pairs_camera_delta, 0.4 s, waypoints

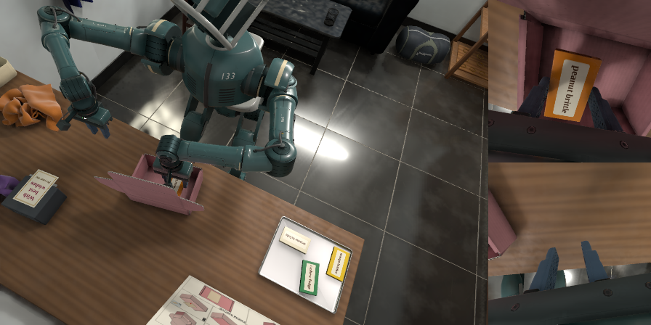R -482 -102 954, -12 48 87, -94 -33 5, 34. L -228 64 956, -12 49 86, -96 -27 2, 55. Base. Camera 974, 11 -48 -87

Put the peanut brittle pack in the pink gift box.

R: position x=+0 y=+0 z=+0 | L: position x=-6 y=+33 z=+58 rotation rx=+0.0 ry=-0.1 rz=+0.0 grip=+15 | base forward=+0 left=+0 turn_left=+0.0
